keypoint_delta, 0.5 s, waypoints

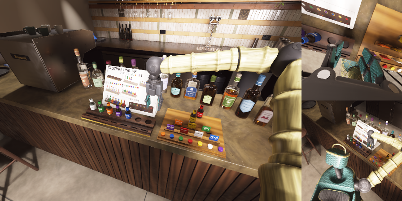R 19 458 585, -1 100 0, 95 1 -32, 56. Base. Head -16 36. Camera 616, 0 59 81, 100 0 0

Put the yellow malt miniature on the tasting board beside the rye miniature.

R696508508502500499502499499 B500500500
